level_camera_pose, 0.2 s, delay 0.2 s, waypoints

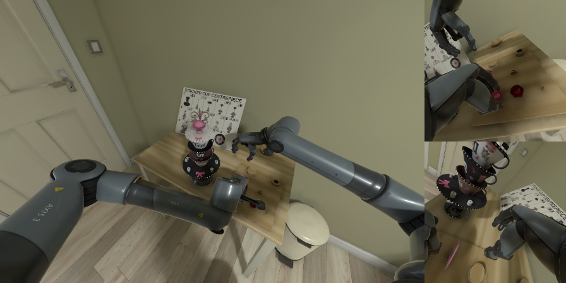R 133 435 457, -10 99 9, -74 -13 66, 54, tips 16 11 124, 27 82 125, 6 82 124, -13 40 67. L 119 522 305, 18 98 0, -29 5 -96, 21, tips 17 -26 123, 25 -63 124, 6 -65 124, -13 -41 62. Base. Head -6 39. Camera 1302, 0 62 78, 100 0 0
R533609364490599509426487566054t500500500i500500500m500500500r500500500 L530631326518598500471505404021t500500500i500500500m500500500r500500500 B500500500 E500500

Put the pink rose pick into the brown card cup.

R533609364491599509426487566055 L527623325518598500470505405007t500494499i500503499m500502500r500499497
